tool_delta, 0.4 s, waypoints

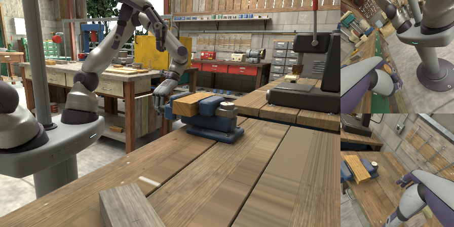R -83 5 657, 0 100 0, 98 0 -19, 106, tips 16 -12 136, 28 115 137, 5 116 138, -18 116 134. L -36 295 1048, -1 100 0, 55 1 83, 0, tips 16 -50 135, 23 -58 138, 5 -54 137, -12 -50 132. Camera 1154, 1 27 96, 100 -3 0

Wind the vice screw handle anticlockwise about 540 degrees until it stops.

R500500500 L500490577500500500501t500502499i500502499m500499500r500494501
